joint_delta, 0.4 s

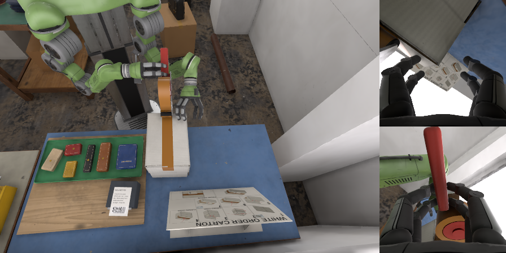R joints -37 -43 67 116 53 -65 31, 351 158 1131, 42 91 0, 53 -24 82, 15, tips 18 -18 146, 18 13 146, -18 16 146, -18 -15 146. L joints 18 -26 68 97 72 -114 -41, 542 197 989, 72 -36 -59, 1 86 -51, 83, tips 19 48 147, 18 -51 146, -18 -48 147, -18 48 147. Torso joints 600. Base. Camera 917 -41 1713, -40 26 -88, 46 89 5

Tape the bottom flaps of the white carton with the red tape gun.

R401471466541373563493485t500530485i498464478m498455468r498536479 L494502495500487497493484t501499500i500520500m500500500r500500500 B500500500
